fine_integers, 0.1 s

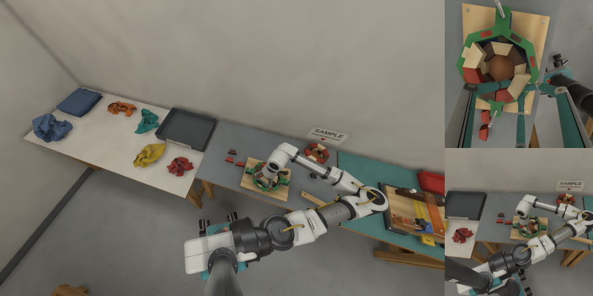R 301 -329 106, 0 0 -100, -61 79 0, 25, tips 0 -25 200, 10 12 197, -10 12 197. Base. Camera 51 -24 1045, 49 -9 -87, -19 -98 -1
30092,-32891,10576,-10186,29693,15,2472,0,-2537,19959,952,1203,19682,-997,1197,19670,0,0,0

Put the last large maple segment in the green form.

29986,-33047,10195,-10160,29615,-450,986,0,-680,19474,444,16,19374,-489,10,19370,0,-13,2
